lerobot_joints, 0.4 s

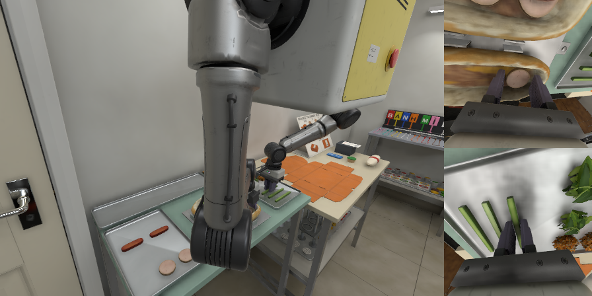R joints 13 50 -71 106 30 -64 -28, 254 -262 20, 0 0 -100, 100 1 0, 13. L joints -8 8 -53 101 5 -81 53, 199 -41 43, 0 -21 -98, 0 -98 21, 47. Torso joints 605. Camera -201 462 514, 69 -63 -35, -66 -75 4
{"right_j1.pos": 12.7, "right_j2.pos": 50.1, "right_j3.pos": -70.7, "right_j4.pos": 106.2, "right_j5.pos": 30.1, "right_j6.pos": -64.4, "right_j7.pos": -28.4, "right_grip.pos": 14, "left_j1.pos": -8.0, "left_j2.pos": 7.5, "left_j3.pos": -53.2, "left_j4.pos": 101.4, "left_j5.pos": 5.4, "left_j6.pos": -80.9, "left_j7.pos": 53.1, "left_grip.pos": 50, "t1.pos": 605.0}

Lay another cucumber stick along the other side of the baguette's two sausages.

{"right_j1.pos": 12.7, "right_j2.pos": 50.1, "right_j3.pos": -70.7, "right_j4.pos": 106.2, "right_j5.pos": 30.1, "right_j6.pos": -64.4, "right_j7.pos": -28.4, "right_grip.pos": 8, "left_j1.pos": -7.9, "left_j2.pos": 7.5, "left_j3.pos": -53.2, "left_j4.pos": 101.4, "left_j5.pos": 5.4, "left_j6.pos": -80.9, "left_j7.pos": 53.1, "left_grip.pos": 50, "t1.pos": 605.0}
